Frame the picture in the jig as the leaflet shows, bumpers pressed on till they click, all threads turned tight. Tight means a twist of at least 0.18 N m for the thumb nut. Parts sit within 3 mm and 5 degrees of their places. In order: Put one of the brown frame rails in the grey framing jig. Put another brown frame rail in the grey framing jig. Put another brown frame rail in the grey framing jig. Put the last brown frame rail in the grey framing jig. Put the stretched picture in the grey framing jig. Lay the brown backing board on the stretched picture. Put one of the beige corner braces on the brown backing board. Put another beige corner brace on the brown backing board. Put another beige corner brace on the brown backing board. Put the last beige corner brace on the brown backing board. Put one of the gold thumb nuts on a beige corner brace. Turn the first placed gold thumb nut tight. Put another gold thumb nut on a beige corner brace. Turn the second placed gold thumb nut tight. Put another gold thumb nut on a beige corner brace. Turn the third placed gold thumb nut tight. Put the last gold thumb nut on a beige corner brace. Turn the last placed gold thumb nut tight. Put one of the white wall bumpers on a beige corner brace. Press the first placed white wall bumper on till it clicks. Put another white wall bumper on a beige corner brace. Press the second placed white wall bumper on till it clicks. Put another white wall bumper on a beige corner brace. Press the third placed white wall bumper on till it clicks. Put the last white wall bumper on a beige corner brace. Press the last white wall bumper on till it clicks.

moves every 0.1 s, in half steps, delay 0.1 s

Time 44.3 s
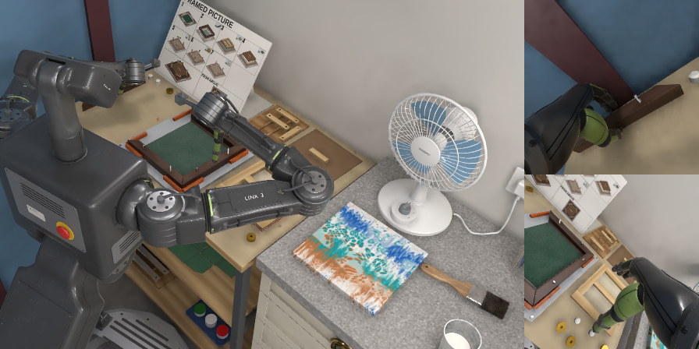C544 R502747527500600499552501585096t515488623i521606624m504606625r487607622l472604602e548714458 L402790640478595521568530433035t515478624i524428625m506428626r490460566l479461560e368728572

L498504499t500496501i500505500m500506500
Lt500497501i500505500m500506500
L500498497t500496500i500505500m500506500
Lt500499500i500506500m500501500
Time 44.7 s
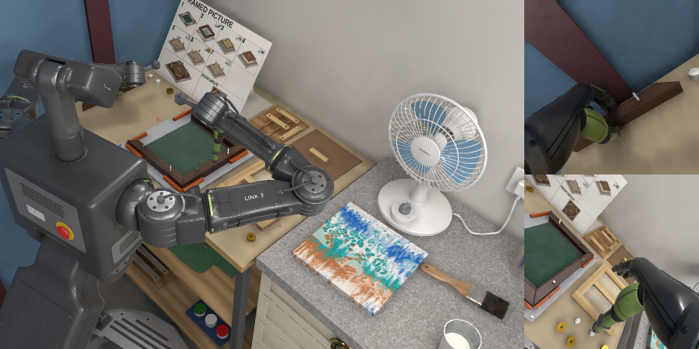C544 R502747527500600499552501585096t515488623i521606624m504606625r487607622l472604602e548714459 L402791640478595521568531433026t515475625i524434626m506434626r490460566l479461560e368729572

Lt500494498i500502499m500503498
Lt501486496i499505498m500507496r500500497l500500498
Lt501479494i498508497m499511496l501500497
Lt502479494i498510497m499511496r500500497
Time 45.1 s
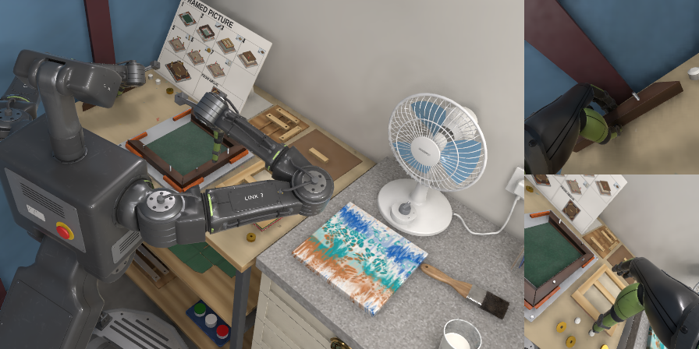C544 R502747527500600499552501585096t515488623i521606624m504606625r487607622l472604602e548714459 L402791640478595521568530433023t515473624i524435625m507435625r490460565l479461559e368729572

Lr500500497l501499497
Lr500500497
L500490497500502500500r500500497l500500498
L500482497500504500500r500500497l500500498
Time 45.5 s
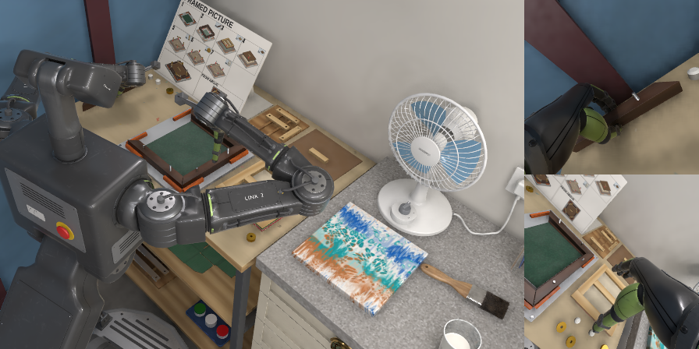C544 R502747527500600499552501585096t515488623i521606624m504606625r487607622l472604602e548714459 L402791640478595521567530433022t515473624i523436625m506436625r490460561l479460555e367728572

L505472494500510500500
L511464486500522500500m500509496r500499497l500499498
L519462479500536500500
L521466473500546500500
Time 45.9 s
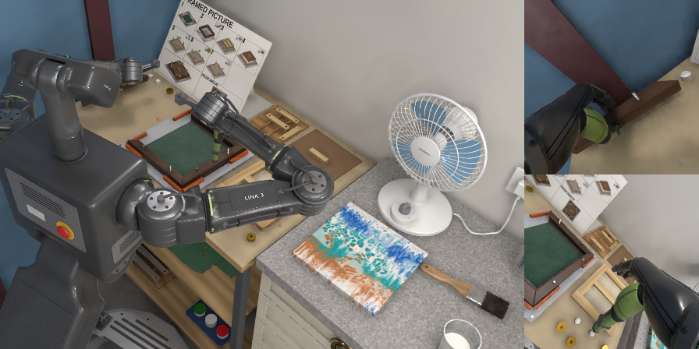C544 R502747527500600499552501585096t515488623i521606624m504606625r487607622l472604602e548714458 L404784638482595524556530423022t516473624i523436625m506437625r490459557l479460552e361725571

L525472471498552499500t501479494r499499499l500499499e444474486
L526476470498556499500
L528476468500558500500
L528478468501558498500r500499499l500499499
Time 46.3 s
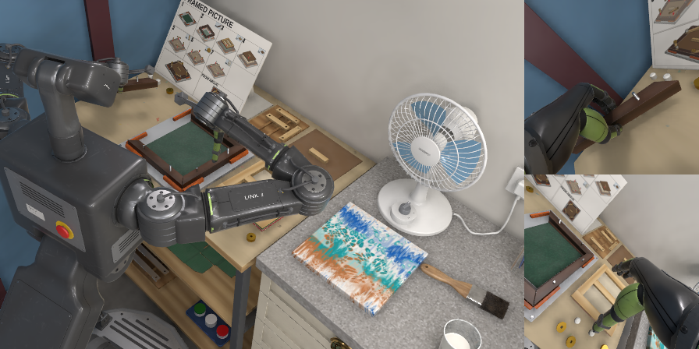C544 R502747527500600499552501585096t515488623i521606624m504606625r487607622l472604602e548713458 L410779632493595529520530407022t516473625i523436625m506437625r490458557l478459552e348721568

L529478470501558498500
L528480468500558500500
L526480470498558499500
L528480471500558497500e463488479
